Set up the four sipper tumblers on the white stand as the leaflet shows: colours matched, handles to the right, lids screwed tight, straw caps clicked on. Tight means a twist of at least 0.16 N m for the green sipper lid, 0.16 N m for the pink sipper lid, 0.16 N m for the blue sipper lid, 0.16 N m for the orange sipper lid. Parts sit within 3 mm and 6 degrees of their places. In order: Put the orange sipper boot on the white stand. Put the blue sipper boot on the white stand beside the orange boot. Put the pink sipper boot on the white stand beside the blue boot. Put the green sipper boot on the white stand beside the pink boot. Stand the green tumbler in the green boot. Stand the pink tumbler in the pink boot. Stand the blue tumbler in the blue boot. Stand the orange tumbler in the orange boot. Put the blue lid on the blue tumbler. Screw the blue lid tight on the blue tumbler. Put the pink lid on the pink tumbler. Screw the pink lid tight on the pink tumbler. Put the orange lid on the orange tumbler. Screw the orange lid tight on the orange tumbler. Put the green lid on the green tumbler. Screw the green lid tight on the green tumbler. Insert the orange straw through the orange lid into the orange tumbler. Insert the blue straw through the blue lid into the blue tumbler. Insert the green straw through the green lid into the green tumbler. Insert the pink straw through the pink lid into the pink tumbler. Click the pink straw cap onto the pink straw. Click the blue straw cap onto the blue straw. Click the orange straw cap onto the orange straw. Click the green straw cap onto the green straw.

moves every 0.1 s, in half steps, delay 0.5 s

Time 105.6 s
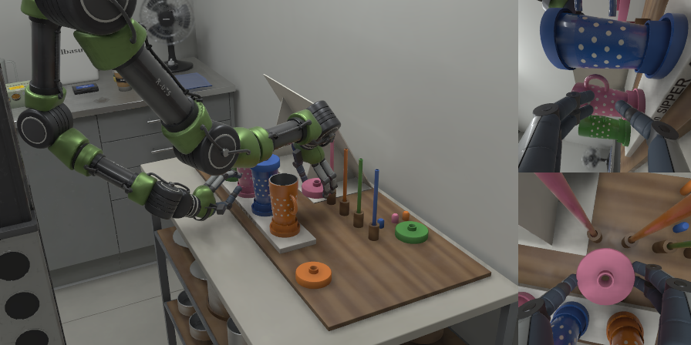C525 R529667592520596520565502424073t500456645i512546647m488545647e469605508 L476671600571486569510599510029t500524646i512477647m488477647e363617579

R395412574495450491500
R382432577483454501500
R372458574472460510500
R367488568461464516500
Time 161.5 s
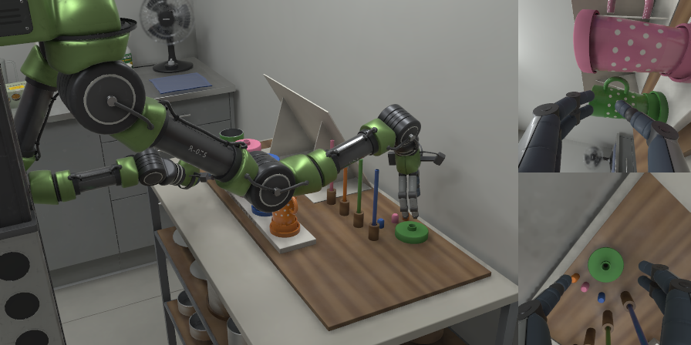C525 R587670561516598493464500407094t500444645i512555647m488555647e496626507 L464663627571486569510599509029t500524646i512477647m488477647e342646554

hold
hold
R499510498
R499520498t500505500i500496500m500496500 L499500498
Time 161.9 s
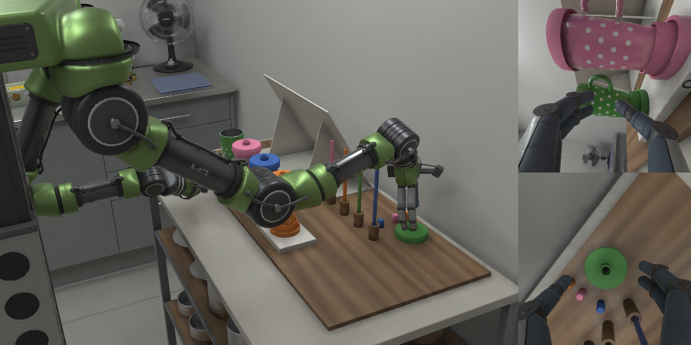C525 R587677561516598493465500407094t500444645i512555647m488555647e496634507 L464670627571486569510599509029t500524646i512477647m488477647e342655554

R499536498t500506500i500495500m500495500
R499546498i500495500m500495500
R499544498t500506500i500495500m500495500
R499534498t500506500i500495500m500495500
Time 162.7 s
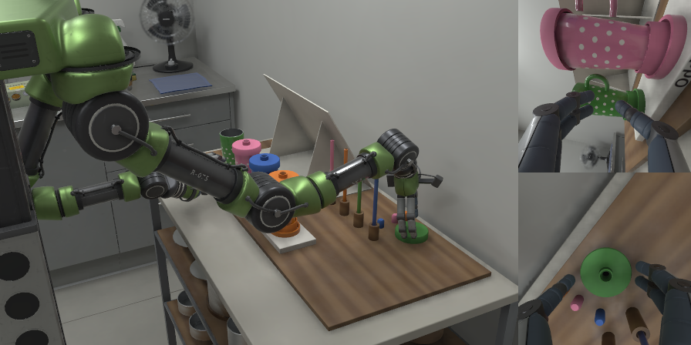C525 R587684561516598493464500407084t500450645i512551647m488550647e496636507 L464671627572486569510599509029t500524646i512477647m488477647e342657554

R499504498t500512499i500492500m500492500
Rt500515499i500489500m500489500
R497504497
Rt500515499i500487500m500487500
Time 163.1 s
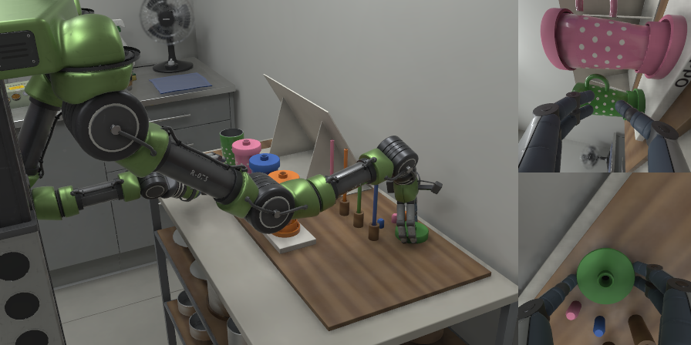C525 R587688561516598494464500407076t500454645i512547646m488547647e496637507 L464671627572486569510599509029t500524646i512477647m488477647e342657554

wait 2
R497488497
R497466497
R497428500502496499500
R494390502502490496500
R485362507501480492500
R474348516503472487500
R461346525503466485500
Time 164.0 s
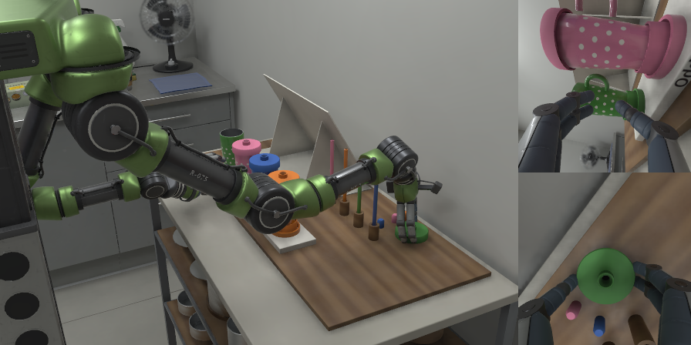C525 R587687561516598494464500407073t500456645i512546647m488546647e496637507 L464671627572486569510599509029t500524646i512477647m488477647e342657554

R447350536502462483500
R433360545502458483500
R419368556502456483500
R408382565500452482500
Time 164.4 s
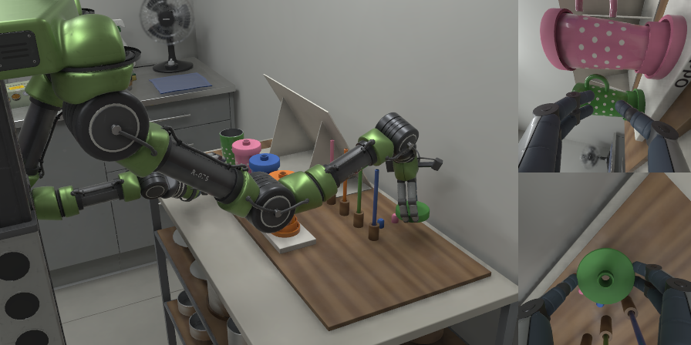C525 R586669562520598496471502404073t500456645i512546647m488546647e496636507 L464671627572486568510599509029t500524646i512477647m488477647e342657554

R399392573500452482500
R390404577500450484500
R384416580501448486500
R378428585500448487500
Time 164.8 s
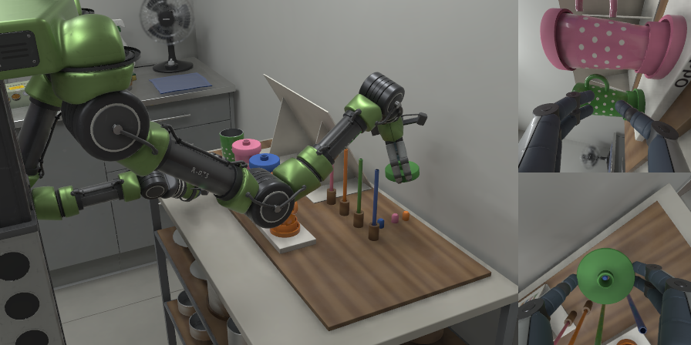C525 R578645568530595503493505400073t500456645i512546647m488546647e495635510 L464671627572486569510599509029t500524646i512477647m488477647e342657554

R375440587501448489500
R372450590500448490500
R372458590501448492500
R370466591502448493500
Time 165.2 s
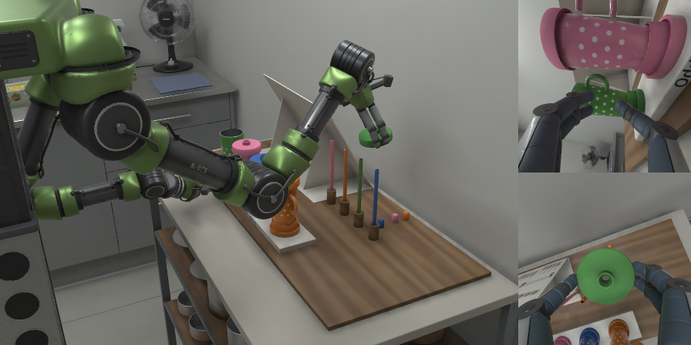C525 R562627580538592512521505402073t500456645i512546647m488546647e493634516 L464671627572486569510599509029t500524646i512477647m488477647e342657554

R369474590505448496500
R368484591504450499500
R369492590503452500500
R368500591501452502500
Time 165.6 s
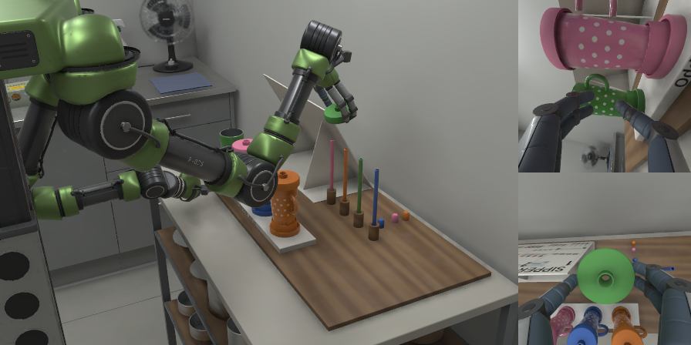C525 R541618595539589524549502413073t500456645i512546647m488546647e487632524 L464671627572486569510599509029t500524646i512477647m488477647e342657554

R368508591500452503500
R370518591498452504500
R373530589494454505500
R377544586491456505500
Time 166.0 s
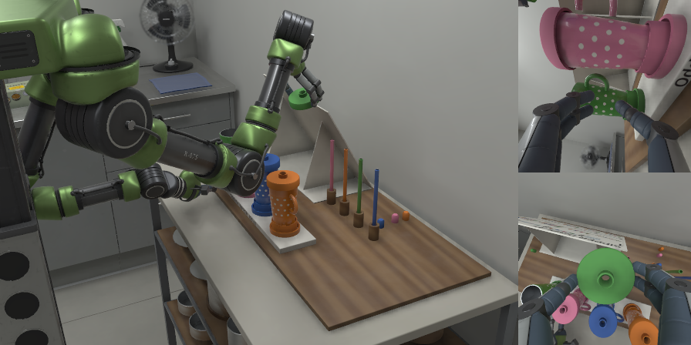C525 R519614611532588536572502431073t500456645i512546647m488546647e480630533 L464671627572486569510599509029t500524646i512477647m488477647e342657554

R384562582487456503500
R398578574478452502500
R416590561470450501500
R440590544467452501500
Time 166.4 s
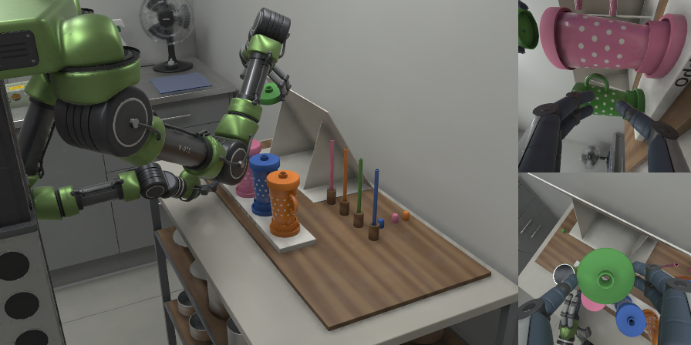C525 R498616627520588542588502453073t500456645i512546647m488546647e472627540 L463671627571486569510599509029t500524646i512477647m488477647e342657554

R462584526467456501500
R479570512474464503500
R488554502481474502500
R493534498488484502500
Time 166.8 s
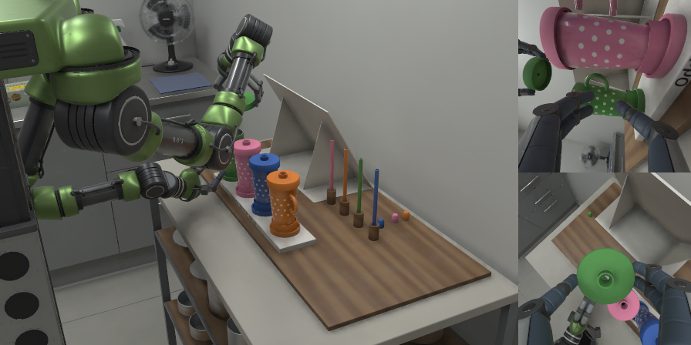C525 R479627641508593537597500478073t500456645i512546647m488546647e464622548 L463671627571486569510599509029t500524646i512477647m488477647e342657554

hold
hold
hold
R499498496
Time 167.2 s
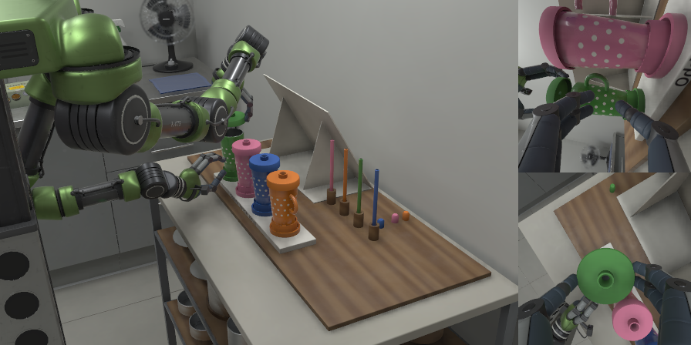C525 R472641646500598521600500502073t500456645i512546647m488546647e462609555 L464671627571486569510599509029t500524646i512477647m488477647e342657554

hold
hold
R499506496 L513498503
R499514493 L528498508
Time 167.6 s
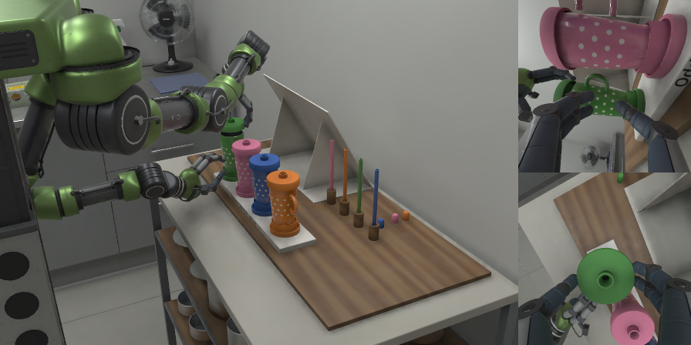C525 R472644646498599517600500507073t500456645i512546647m488546647e462603557 L463671627572486569510599509029t500524646i512477647m488477647e342657554

R499522493 L544498516
R501522494 L548498517
R499520496 L541498515
R499516496 L529498510
L517498504
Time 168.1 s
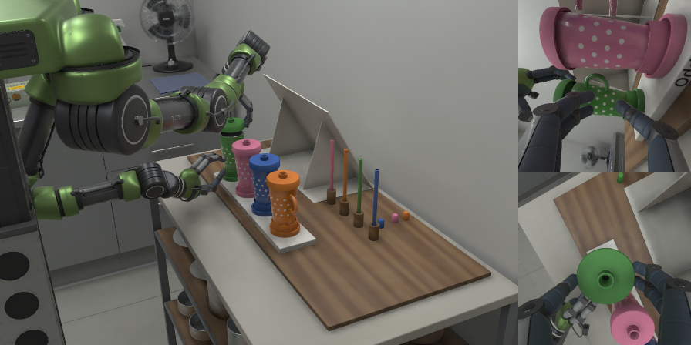C525 R472644646498599517600500507073t500456645i512546647m488546647e462603557 L464671627572486569510599509029t500524646i512477647m488477647e342657555

hold
hold
hold
Li500499500
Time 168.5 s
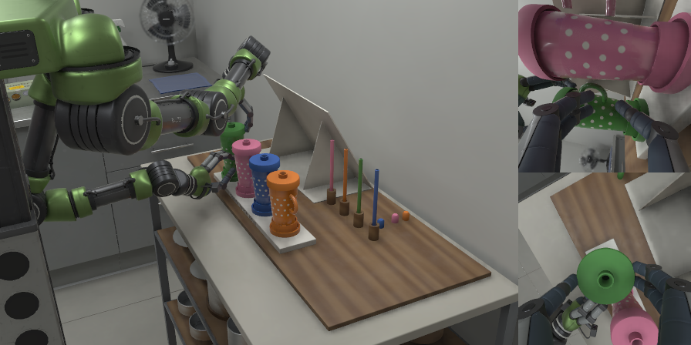C525 R472648646498599517600500507073t500456645i512546647m488546647e462605557 L471671630571486569510599509029t500524646i512477647m488477647e350661557

hold
hold
hold
hold
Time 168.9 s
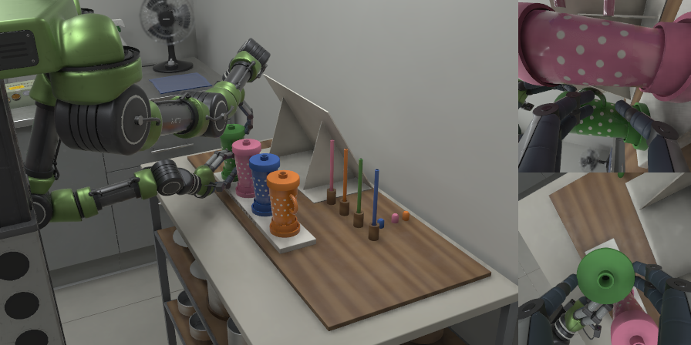C525 R472649646498599517600500507073t500456645i512546647m488546647e462606556 L473671631572486569510599509029t500524646i512478647m488477647e352662558

R497500497500544500500 L500498497
R496502498500586500500
R493502498500622500500
R493502498500636500500
R494502499501640502500
R496502501501642502500
R496502501502642499500 Li500499501
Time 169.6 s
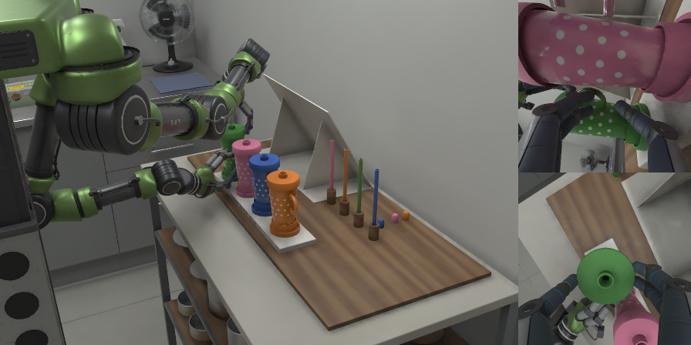C525 R472649646501599517600500496073t500456645i512546647m488546647e462607556 L473671631572486568510599509029t500524646i512477646m488477647e352662558

R496502501502638499500t500512499i500491499m500491499
R497500500502602499500t500505500i500496500m500497500
R497500500502558499500t500499500i500501500m500501500
R499500498500524497500t500498500i500502500m500502500
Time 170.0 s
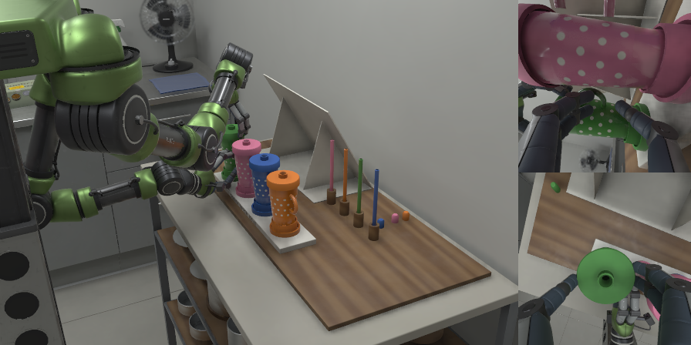C525 R472649646512599511570500428073t500456645i512546647m488546647e456624550 L473671631572486568510599509030t500524646i512477646m488477647e352662558

Rt500497500i500503500m500503500
Rt500496500i500504500m500504500
Rt500492500i500506500m500506500
Rt500494500i500504500m500504500 Li500501500
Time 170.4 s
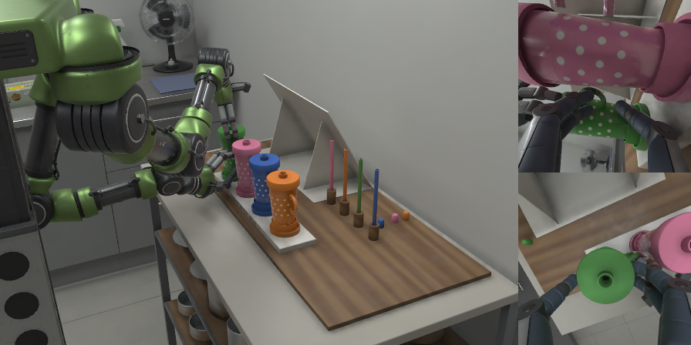C525 R472650646516599501507500400075t500455645i512546646m488546647e449627549 L473671631572486568510599509030t500524646i512477647m488477647e352662558

hold
hold
hold
hold
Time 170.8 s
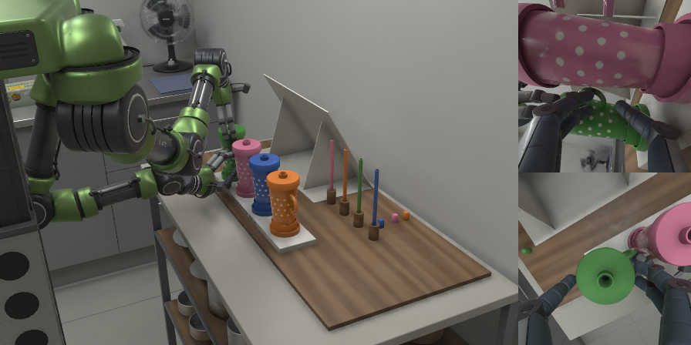C525 R472650646517599500501500400082t500451645i512550647m488550647e447627550 L474671631572486568510599509030t500524646i512476647m488477647e352662558

R500498497500496500500
R499500496500460500500
R501500494500416500500
R502502493501380502500
R502500493501364502500
R501498494501358502500
R500496497503358503500
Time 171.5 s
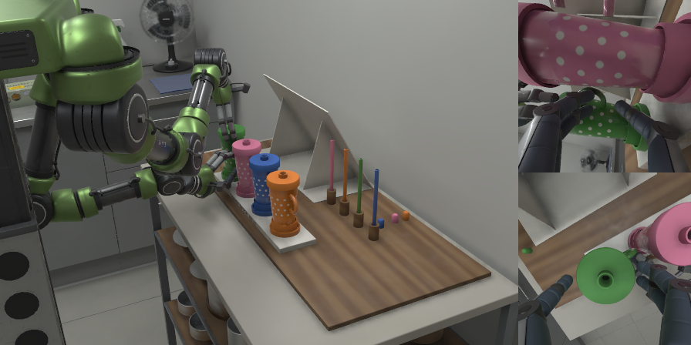C525 R472650647517599500501500400090t500446645i512553647m488553647e447627550 L474671631572486569510599509029t500524646i512477647m488477647e352662558

R500496497503362503500
R500496497503368503500t500502501i500499500
R499496496501398504500t500506501i500495500m500496500
R498496494500438503500
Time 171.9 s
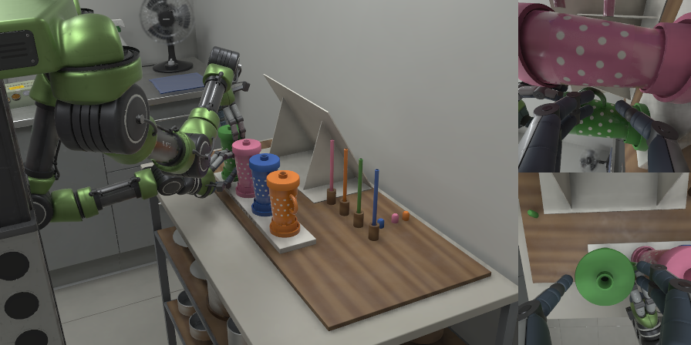C525 R472651646515599508554499416090t500446645i512553647m488553647e453627549 L474671631572486568510599509029t500524646i512477647m488477647e352662558

R498498494t500505500i500495500m500496500
Rt500504500i500495500m500496500
Rt500504500i500495500m500495500
Rt500499500i500499500
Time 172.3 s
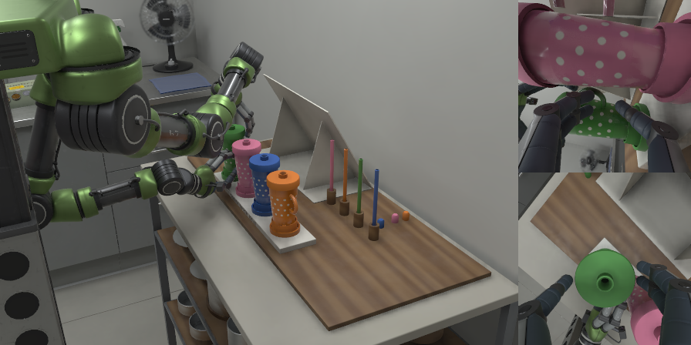C525 R472651646504599517598499480090t500446645i512553647m488553647e460615554 L474671631572486569510599509029t500524646i512477647m488477647e352662558

R497498497500526500500t500499500m500495500
R497498497500566500500t500504500i500497500m500498500
R495500497500604500500t500511499i500493500m500495500
R495500497500626500500t500516499i500489500m500491500 Li500500499
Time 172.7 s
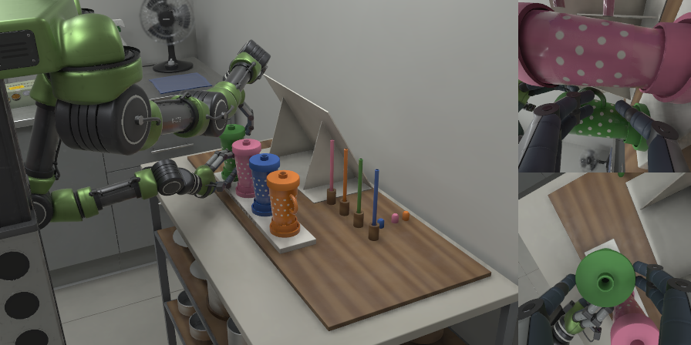C525 R472650646498599517600500507078t500452646i512547647m488548647e462605557 L474671631572486569510599509029t500524646i512477647m488477647e352662558

R493500498501636502500t500514499m500490500
R494498499503640500500t500514499i500488499m500488499
R494500499503642500500
R496500501502642499500
